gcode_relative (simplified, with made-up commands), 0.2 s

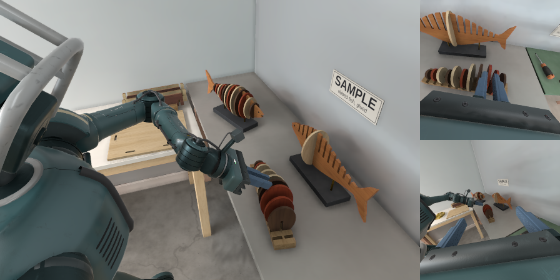R 333 -407 316, 53 84 -8, 84 -53 -2, 110. L 493 48 163, 79 -26 -55, -31 -95 0, 13. Base. Camera 204 -372 681, 27 75 -60, 91 -40 -8

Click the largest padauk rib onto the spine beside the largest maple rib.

T2 G91 G1 X2.6 Y-1.1 Z-9.8 A-0.2 B-0.5 C0.0 S12.7
